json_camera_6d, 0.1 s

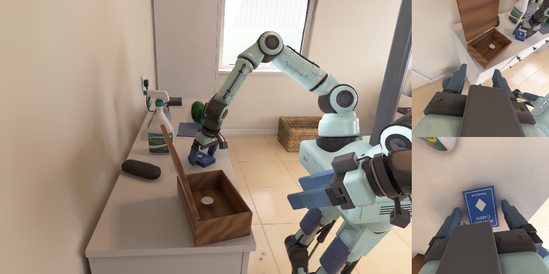R -16 80 1026, -24 78 57, 70 -27 66, 94. L 187 107 501, -69 33 65, 57 -32 76, 61. Camera 503, 2 -92 -40
{"right": {"position": [-0.016, 0.080, 1.026], "rotation": [-0.672, -0.561, 0.484, 0.700, -0.268, 0.662], "gripper": 0.094}, "left": {"position": [0.187, 0.107, 0.501], "rotation": [-0.453, -0.891, -0.032, 0.567, -0.315, 0.761], "gripper": 0.061}}

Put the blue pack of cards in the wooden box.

{"right": {"position": [-0.017, 0.080, 1.026], "rotation": [-0.672, -0.561, 0.484, 0.700, -0.268, 0.662], "gripper": 0.063}, "left": {"position": [0.187, 0.107, 0.501], "rotation": [-0.453, -0.891, -0.032, 0.567, -0.315, 0.761], "gripper": 0.061}}
